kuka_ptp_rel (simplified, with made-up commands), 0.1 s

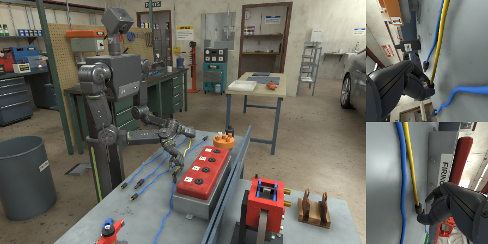R joints 1 -1 -32 88 -60 -73 20, 464 -154 26, 11 -76 -64, 99 10 5, 21, tips 13 16 104, 13 62 105, 5 37 63, -8 33 56, -18 33 50. L joints -9 -1 -18 98 -64 -77 22, 398 252 27, -14 75 -64, -97 -22 -5, 5, tips 13 -26 104, 14 -49 106, 5 -38 53, -8 -36 47, -18 -35 43. Torso joints 825. Base. Camera 894 -1053 647, -37 86 -35, 92 39 -2

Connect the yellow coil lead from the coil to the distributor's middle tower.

R: PTP_REL {A1 0.09, A2 0.01, A3 0.06, A4 -0.45, A5 -0.06, A6 0.24, A7 0.32}
R: GRIP(20.4)
L: GRIP(0.0)
